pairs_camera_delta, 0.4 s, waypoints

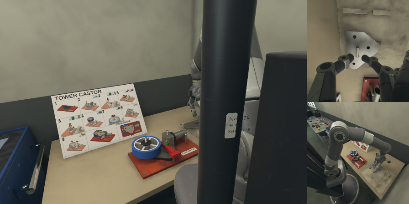R 255 71 915, 6 95 31, 47 24 -85, 20, tips 0 -23 176, 30 125 157, 0 20 178, -30 119 162. Base. Camera 435, -6 -95 -31

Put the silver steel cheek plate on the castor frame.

position x=+2 y=+32 z=+11 grip=+1 thumb thumb_x=+0 thumb_y=+0 thumb_z=+0 index index_x=+0 index_y=+0 index_z=+0 middle middle_x=+0 middle_y=+1 middle_z=+0 ring ring_x=+0 ring_y=+6 ring_z=-6 | base forward=+0 left=+0 turn_left=+0.0
